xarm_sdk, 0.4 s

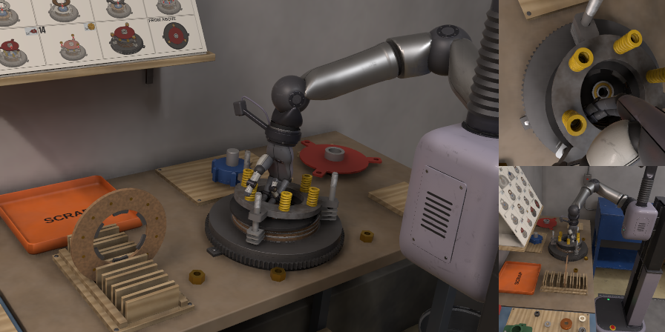R 457 57 106, -20 70 -68, 19 -66 -73, 57, tips 13 5 104, 20 75 105, 6 73 105, -8 34 55. Base. Camera -399 767 676, 71 -57 -41, -60 -80 8
arm.set_servo_cartesian([456.6, 57.3, 105.9, -133.2, 0.0, 15.7])
arm.set_gripper_position(600)
arm.move_thumb(12.6, 4.8, 104.4)
arm.move_index(20.2, 75.4, 105.1)
arm.move_middle(5.6, 73.3, 105.0)
arm.move_ring(-8.2, 33.6, 55.2)
base.move(0.0, 0.0, 0.0)

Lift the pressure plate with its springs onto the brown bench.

arm.set_servo_cartesian([452.6, 62.7, 111.1, -132.9, -0.7, 17.2])
arm.set_gripper_position(442)
arm.move_thumb(12.5, 4.8, 104.4)
arm.move_index(18.2, 55.4, 104.1)
arm.move_middle(4.9, 67.3, 104.2)
arm.move_ring(-8.2, 34.0, 54.7)
base.move(-0.1, 0.1, 0.0)
